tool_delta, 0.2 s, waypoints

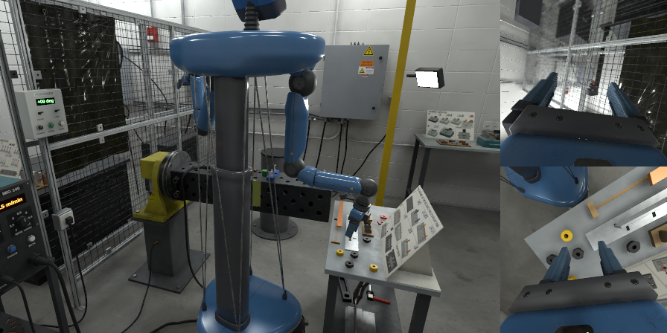R 455 683 1169, -15 98 13, 60 -2 80, 54. L -400 121 1967, -42 42 80, -89 0 -46, 94. Base. Camera 791, 0 31 95, 100 -1 0

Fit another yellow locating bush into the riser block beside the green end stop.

R510466530498504516500 L500500500 B500500500
